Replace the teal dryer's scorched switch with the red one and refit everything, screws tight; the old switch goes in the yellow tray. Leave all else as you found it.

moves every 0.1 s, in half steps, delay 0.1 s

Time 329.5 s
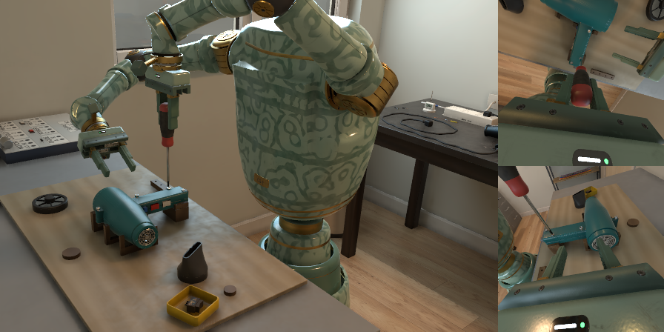C521 R428614528555543428421500439056e421570633 L458585525500600500426500567028e510505480

L501500502501388502500
L500498500501390502500e513468539
L500500500501396502500e508480526
L500506500501426502500
L502512499500462500500
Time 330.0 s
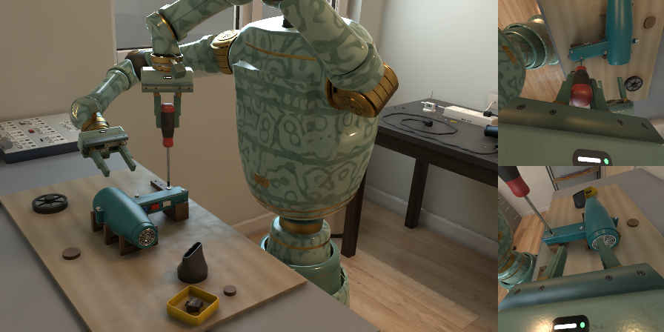C521 R428614528555543428421500439056e421570633 L458585525500600500403500475028e512499487

L502508499500486500500
hold
hold
L500506500500550500500
L501508502499600498500
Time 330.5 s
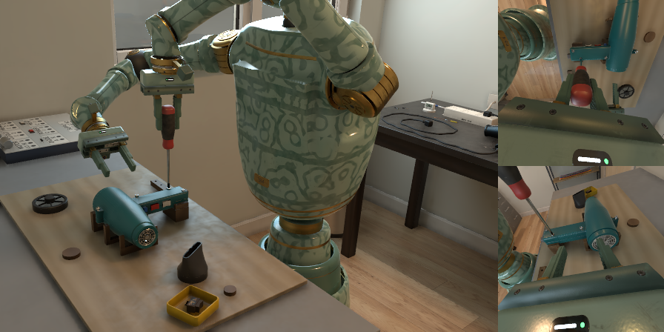C521 R429614528555543428421500439056e421570633 L458586525500600500405500468028e512498488

L502508499499620498500
L502508499501620497500
L501508497502620499500
L502508499500622500500
L502508499500622500500
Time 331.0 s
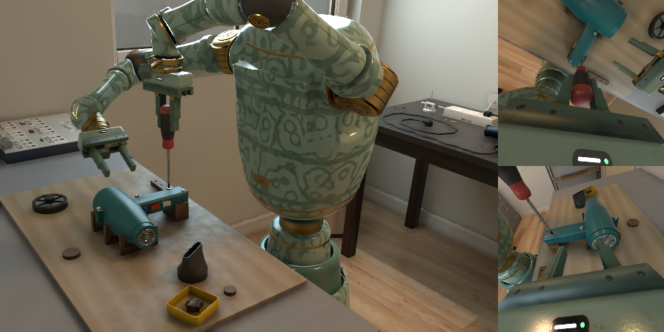C521 R429614529555543428421500439056e421570633 L458586525500600499427501569028e508510477

L499508498499622498500
L499508498501620497500
L499508498502622499500
L499508498502622499500
L500508500502622499500
